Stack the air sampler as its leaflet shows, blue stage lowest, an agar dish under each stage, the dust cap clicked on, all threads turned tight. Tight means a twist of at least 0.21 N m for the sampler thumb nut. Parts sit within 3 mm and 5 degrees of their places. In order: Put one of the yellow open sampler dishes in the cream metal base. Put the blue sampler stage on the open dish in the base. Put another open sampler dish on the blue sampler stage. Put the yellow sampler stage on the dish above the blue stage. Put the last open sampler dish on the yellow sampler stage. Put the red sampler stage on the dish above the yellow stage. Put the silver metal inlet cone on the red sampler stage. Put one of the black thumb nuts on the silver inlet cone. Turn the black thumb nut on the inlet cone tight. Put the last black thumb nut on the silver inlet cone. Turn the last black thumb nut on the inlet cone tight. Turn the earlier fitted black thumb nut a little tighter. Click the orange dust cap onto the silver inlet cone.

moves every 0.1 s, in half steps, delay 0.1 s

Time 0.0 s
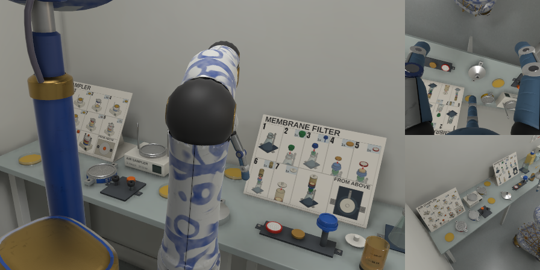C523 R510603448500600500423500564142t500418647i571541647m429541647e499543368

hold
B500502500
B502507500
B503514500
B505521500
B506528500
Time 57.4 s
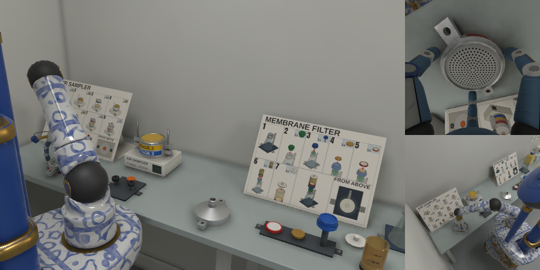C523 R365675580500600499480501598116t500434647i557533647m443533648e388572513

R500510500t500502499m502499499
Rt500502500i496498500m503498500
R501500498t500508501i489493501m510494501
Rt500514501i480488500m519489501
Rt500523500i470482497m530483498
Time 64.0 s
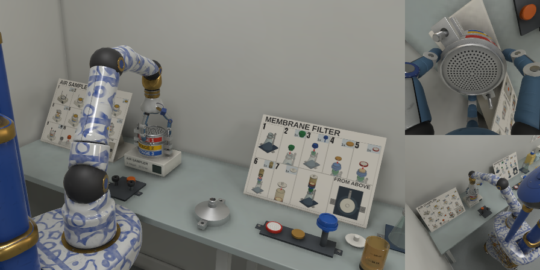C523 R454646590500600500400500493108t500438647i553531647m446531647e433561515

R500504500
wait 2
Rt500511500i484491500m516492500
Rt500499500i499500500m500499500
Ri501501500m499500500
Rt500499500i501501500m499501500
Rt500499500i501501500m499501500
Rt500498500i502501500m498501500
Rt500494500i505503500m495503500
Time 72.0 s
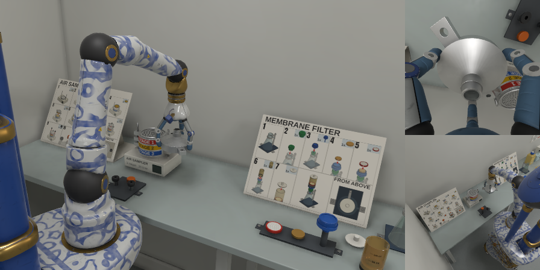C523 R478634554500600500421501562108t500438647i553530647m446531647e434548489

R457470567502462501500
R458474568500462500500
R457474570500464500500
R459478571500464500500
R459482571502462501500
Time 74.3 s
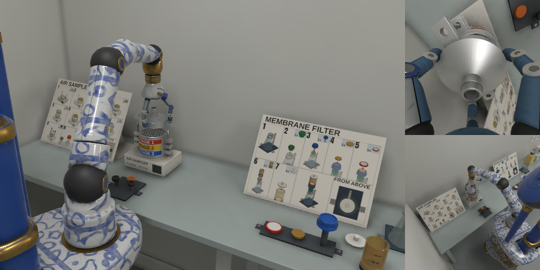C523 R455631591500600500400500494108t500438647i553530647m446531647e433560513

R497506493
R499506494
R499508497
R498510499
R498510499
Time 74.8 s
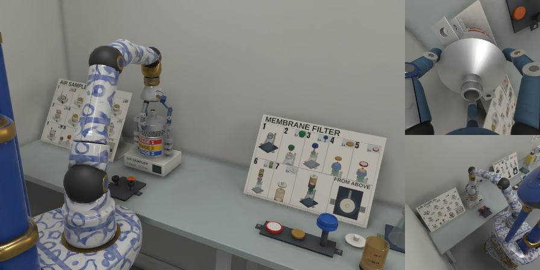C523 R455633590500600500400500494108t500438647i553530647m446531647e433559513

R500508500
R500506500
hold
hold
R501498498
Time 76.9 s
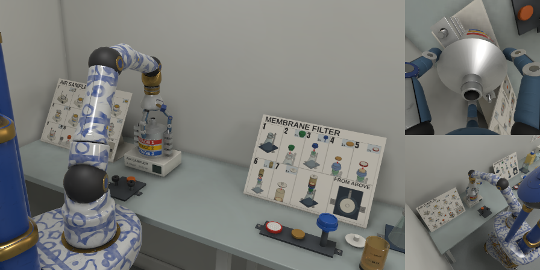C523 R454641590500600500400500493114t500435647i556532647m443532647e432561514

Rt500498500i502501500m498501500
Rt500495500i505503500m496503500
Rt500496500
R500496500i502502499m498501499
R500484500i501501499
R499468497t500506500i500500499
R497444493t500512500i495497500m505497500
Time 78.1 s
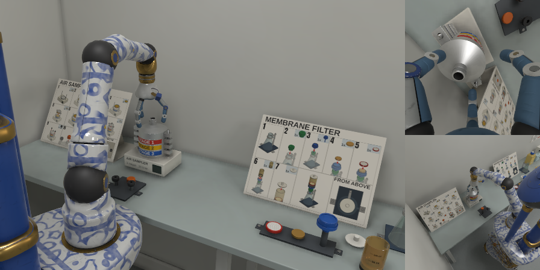C523 R448629579500600501400500494095t500444647i548528647m452527647e429551499

R450554425t500506500i490494500m510494500
R452560428t500507500i490494500m510494500
R454566432497502501500t500508500i490494500m510494500
R455570435t500510500i489494500m511494500
R456574441500502500500t500512500i491495500m510495500
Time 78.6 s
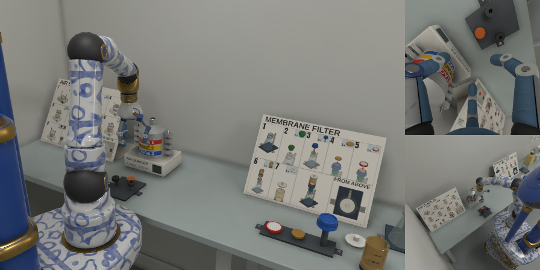C523 R435645560500600500400500496067t500453647i533519647m467519647e427546486

R458574445500502500500t500512500i495497500m505498500
R465568452499502502500t500512500i497498500m503498500
R473560462499502502500t500506498i491495497m509495497
R483546476t500502500i499499500m501499500
R492530487t500503499i497498499m503498499
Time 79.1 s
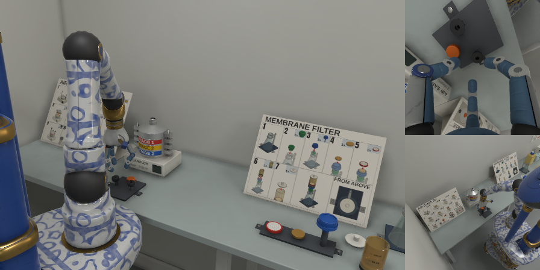C523 R426663547500600500400500498040t500469646i523513646m477513646e425546486

R497514493t500509498i493496497m507496497
Rt500501500i501501500m499501500
Rt500499501i503502501m496502501
hold
R502502501t500501501i502501502m498501502
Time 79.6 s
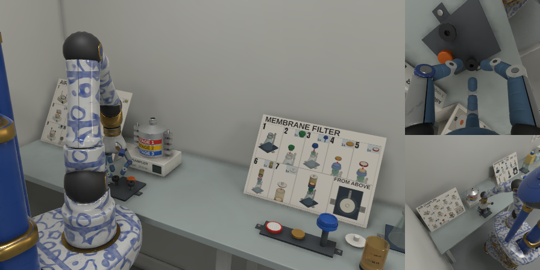C523 R425666546500600500400500498039t500471646i523513646m477513646e425547487

R501508503t500502499i497498499m503498499
R501514503t500502500i499500500m501499500
R502518501
R502520501t500502501i499499501m501500501
R500518500t500504500i497498500m503498500
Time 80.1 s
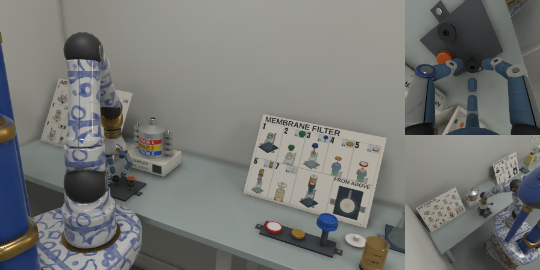C523 R425669546500600500400500498038t500473647i523513646m477513646e425548491

R500516500t500505500i496498500m504498500
Rt500505500i496498500m504498500
R500502500t500503499i497498499m503498499
Rt500507498i491495497m508495497
Rt500504500i497498500m503498500
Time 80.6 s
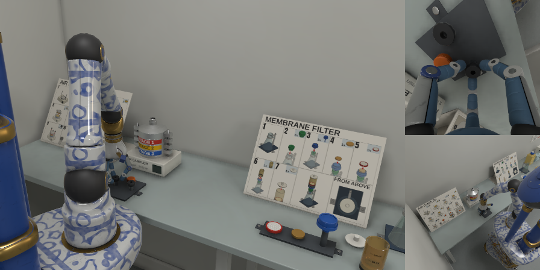C523 R425672546500600500400500498027t500479646i518511646m481511646e424548492

Rt500499500i501500500m499501500
Rt500504498i495497498m505497498
Rt500509496i488493494m512493494
Rt500512495i484491492m515491492
Rt500511495i486492492
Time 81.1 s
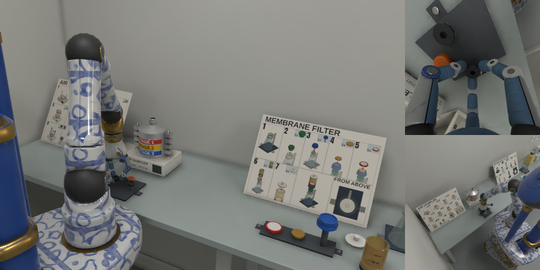C523 R425672546500600500400500498023t500481646i517510646m483510646e424548492

hold
hold
R500486500i487493493
R502468501
R510448507501496498500
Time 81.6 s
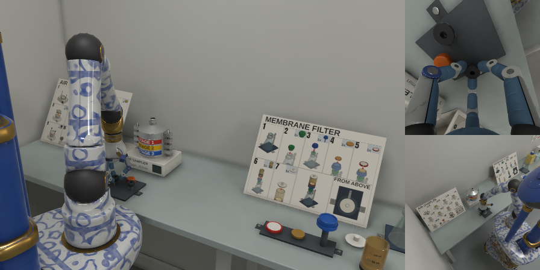C523 R425670546500600500400500498022t500481646i516509645m483510645e425548490

R519432515500492500500
R532424527500484500500
R546422536500478500500
R554424542500474500500
R557426544498470499500
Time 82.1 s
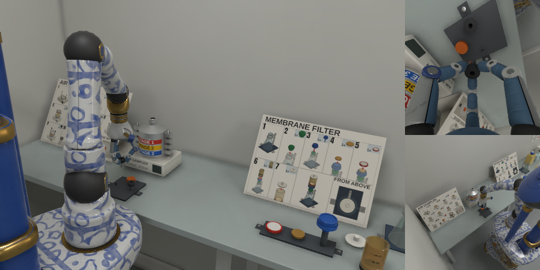C523 R433651553500600500401500485022t500481646i516509645m483510645e427546484

R559430545498468499500
R559434548500466500500e504508527
R559440548500466500500
R556446546501464498500
R559452545501464498500
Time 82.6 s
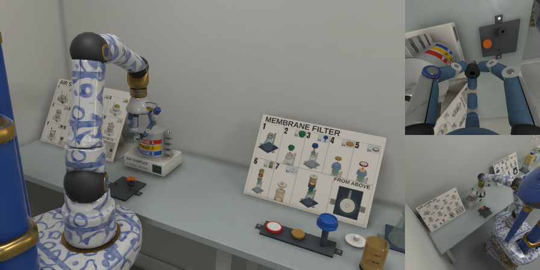C523 R449633565499600500410499456022t500481646i516509645m483509645e430548491

R557456544501466498500
R559462545500466500500
R559470545500466500500
R557486544501468498500
R551500539501470498500
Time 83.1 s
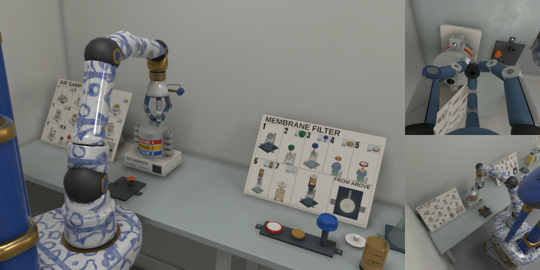C523 R464623577499600500429499429022t500481646i516509645m483509645e436554503

R535510526501478498500
R517516514501488498500
R505512503
R502504501
hold
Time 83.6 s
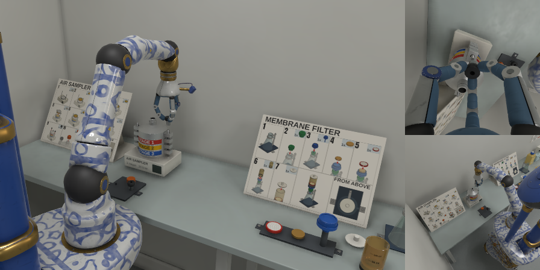C523 R471625582500600500440500420022t500481646i516509645m483509645e439557507

hold
R498500499
R498504499
R500508500
R500510500502500501500
R500510500
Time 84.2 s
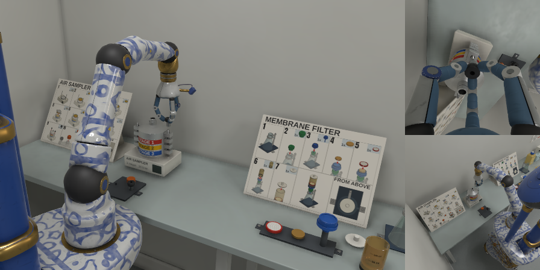C523 R471627582500600501440500420022t500481646i516509645m483509645e439557507

R500508500
R498510499
R498510499t500511495i488492494
R500510500
R500510500
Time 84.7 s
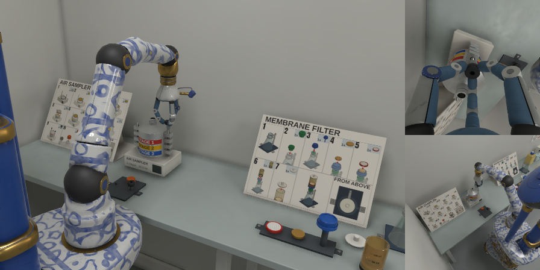C523 R470630582500600501440501420022t500481646i516509646m483510645e439557507

R501510498
R501510498
R500510500
R500510500
R500508500
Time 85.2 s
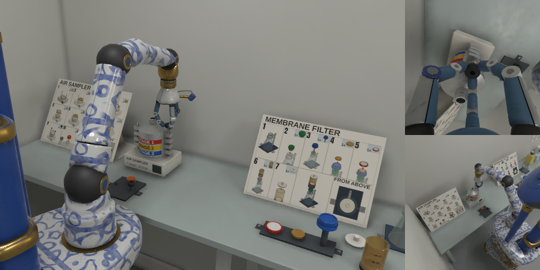C523 R470633582500600501440501420022t500481646i516509646m483510645e439557508

R501506498
R500500500
hold
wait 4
R501500498499528502500
R501500498501558503500i487493493m513491493
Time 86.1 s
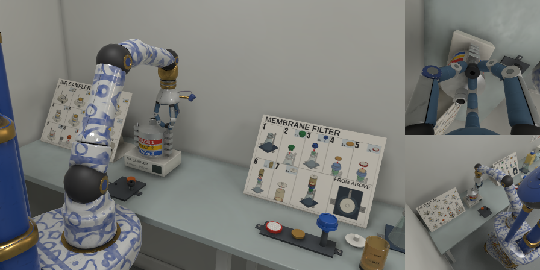C523 R470632582499600501434500425022t500481646i516509646m483510645e439557508

R500500500502584501500
R500500500500602500500
R500500500499610502500
R500500500501612503500
R501500498501612503500e479504510
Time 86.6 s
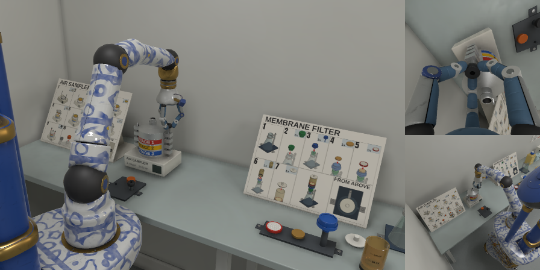C523 R470633582499600501400499506022t500481646i516509645m483510645e436557509

R501500498499612502500
R500500500499612502500
R500500500500612500500
R500500500500612500500
R500500500501612503500
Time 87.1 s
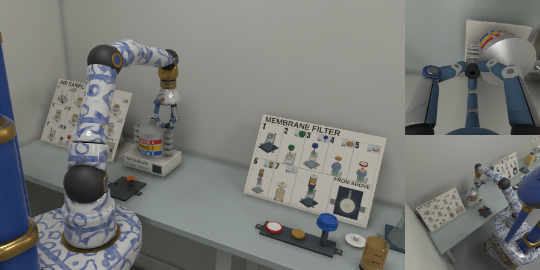C523 R470633582500600501455499589022t500481646i516509645m483510645e431559511

R501500498501612503500e480506511
R501498498499612502500
R500498500499612502500i486494493m513490493
R500500500502612501500
R501498498502612501500e478510511
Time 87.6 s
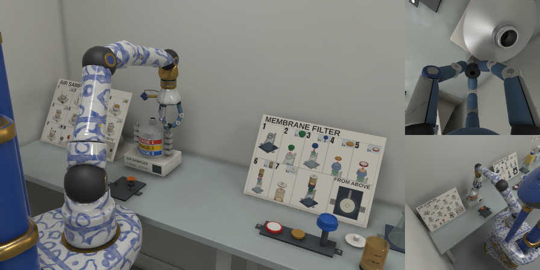C523 R470633582499600501554500584022t500481646i517509646m483509645e427560514

R501498498500612500500
R500500500499610502500
R501498498502610501500
R501498498502612501500
R500498500499612502500e478516519
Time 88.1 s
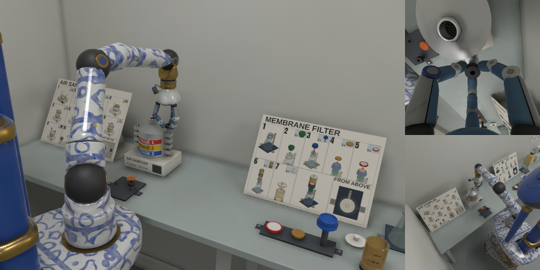C523 R470633582499600501600501497022t500481646i517509646m483509645e421563517

R500498500499612502500
R501498498502612501500
R501498498502612501500e477520516
R500498500500612500500
R500498500499612502500
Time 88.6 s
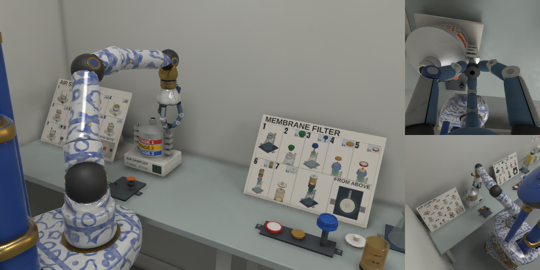C523 R470633582499600501548501412022t500481646i516509646m483509646e415569522

R501498498501612503500
R500498500502612501500
R500498500500610500500t500509496i490496495m510493495e480526518
R500498500499594502500t500503499i496498499m504498499
R500498500499572502500t500499500i501500500m499500500
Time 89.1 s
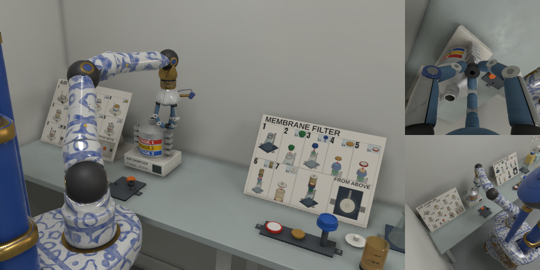C523 R471633582499600501453501412023t500481646i517509646m483509646e411574527

R501498498500540500500t500498500i501500500m499500500
Rt500498500i501501500m498500500
R500500500500502500500t500498500i502502500m498500500
R500500500t500497500m497501500
hold
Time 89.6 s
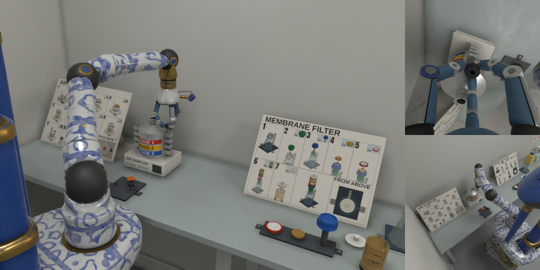C523 R471633582499600501438500421029t500477646i519511646m480510646e411575527

Rt500498500i502502500
R500500500500494500500t500498500i502502500m499501500
R500500500500472500500m499501500
R500500500500444500500i502501500
R501498498501418498500e508484488
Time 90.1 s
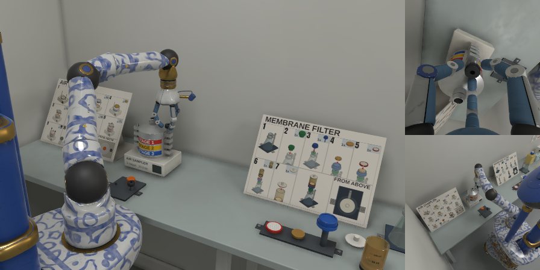C523 R471633582499600501456500410035t500474646i522513646m478512646e412574526

R501498498499398497500m500501500
R500500500499390497500
R500500500500388500500
R500500500500388500500e517480485
R500500500501388498500
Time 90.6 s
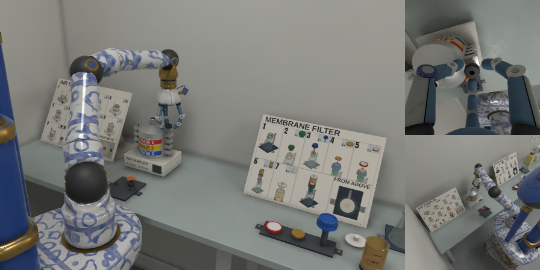C523 R471633582499600501551501414036t500474646i523513646m478513646e416568522

R500500500499388497500
R501498498499390497500
R500498500500390500500
R500500500500388500500e519488486
R500500500501388498500
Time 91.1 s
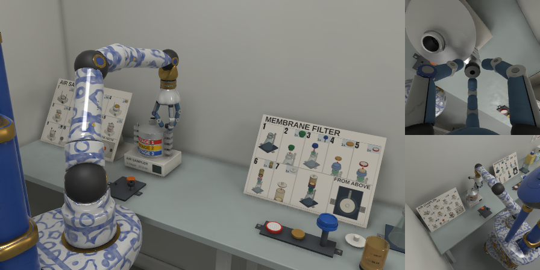C523 R471633582499600501600501500036t500474646i523513646m478513646e421564518

R498500499499388497500
R501498498498388499500
R502500501498388499500
R499500502500390500500e517492490
R498500499500390500500
